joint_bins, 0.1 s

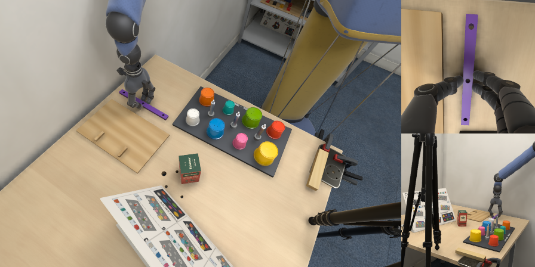R joints 71 104 -115 94 -46 2 -71, 260 -896 23, 0 0 -100, -87 49 0, 18, tips 0 -21 177, 15 19 178, -15 20 179. Torso joints 775. Base. Camera 831 -669 783, -49 4 -87, -4 100 7

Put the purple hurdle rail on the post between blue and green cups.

128 128 128 128 128 128 128 3 128 130 127 128 126 128 128 126 128 128 128 128 128
